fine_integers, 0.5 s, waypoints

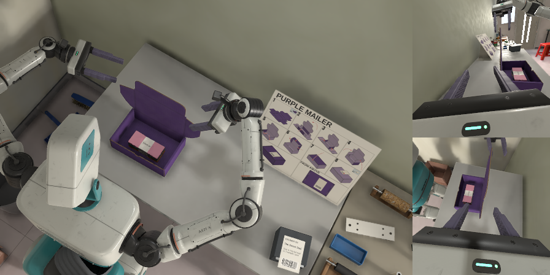R 497 -154 286, -1 57 -82, 100 1 -1, 74. L 556 224 183, 27 -95 -14, -96 -27 0, 74. Base. Camera -180 -405 1686, 40 13 -91, 49 -87 9
49676,-15422,28645,-18614,-18741,-5781,7446,55619,22445,18251,15325,-11538,13205,7359,0,0,0

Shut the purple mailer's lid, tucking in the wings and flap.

50266,-13108,28238,-18699,-18756,-5844,6446,56183,20214,18115,14327,-12192,12082,6359,2,-10,-5
